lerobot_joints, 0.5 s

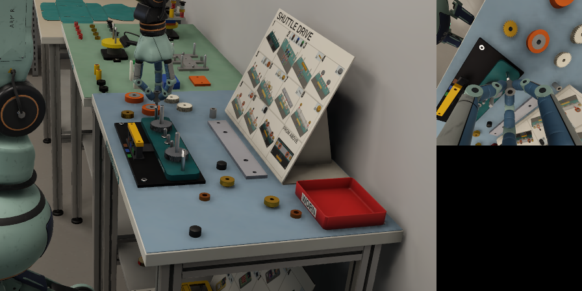R joints -18 -16 126 -6 53 12, 299 89 90, 10 2 -99, 98 16 10, 12, tips 0 -13 146, 13 7 146, -11 7 146. Torso joints 147. Base. Camera -41 -1401 639, 29 87 -40, 95 -29 8
{"j1.pos": -18.3, "j2.pos": -15.6, "j3.pos": 126.2, "j4.pos": -5.7, "j5.pos": 52.6, "j6.pos": 11.6, "grip.pos": 8, "thumb_x.pos": 0.0, "thumb_y.pos": -13.3, "thumb_z.pos": 146.3, "index_x.pos": 12.7, "index_y.pos": 7.0, "index_z.pos": 146.4, "middle_x.pos": -11.5, "middle_y.pos": 7.1, "middle_z.pos": 145.8, "t1.pos": 147.0, "forward.pos": 0.0, "left.pos": 0.0, "turn_left.pos": 0.0}

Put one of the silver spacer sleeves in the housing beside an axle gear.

{"j1.pos": -18.1, "j2.pos": -14.7, "j3.pos": 127.9, "j4.pos": -5.8, "j5.pos": 50.0, "j6.pos": 11.7, "grip.pos": 0, "thumb_x.pos": 0.0, "thumb_y.pos": -0.6, "thumb_z.pos": 140.2, "index_x.pos": -4.1, "index_y.pos": -2.4, "index_z.pos": 136.4, "middle_x.pos": 3.3, "middle_y.pos": -1.3, "middle_z.pos": 137.1, "t1.pos": 147.0, "forward.pos": -0.1, "left.pos": 0.0, "turn_left.pos": 0.0}
